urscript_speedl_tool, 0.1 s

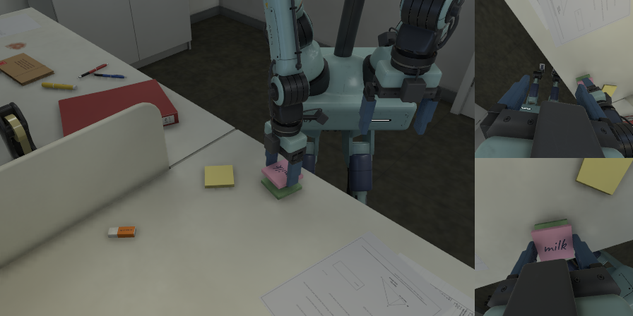R 104 641 712, 0 100 0, -53 0 85, 71. L 287 438 612, 0 100 0, -100 0 0, 94. Camera 1441, 0 65 76, 100 0 0

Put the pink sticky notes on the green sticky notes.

speedl(in_tool([0.000, -0.001, 0.048, 0.00, 0.00, 0.00]), a=5) # right
rq_move(79) # right
speedl(in_tool([0.000, 0.000, 0.000, 0.00, 0.00, 0.00]), a=5) # left
rq_move(0) # left
